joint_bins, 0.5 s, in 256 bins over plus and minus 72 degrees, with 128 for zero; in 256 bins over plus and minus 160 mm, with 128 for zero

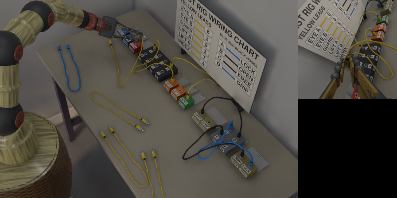R joints -65 28 64 43 -84 61 -2, 560 560 186, 91 -12 -41, -39 -63 -68, 13. Torso joints 309. Base. Camera 354 -866 1502, 11 62 -78, 99 -17 1

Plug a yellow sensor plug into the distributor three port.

139 124 137 138 81 126 111 0 128 128 128 128
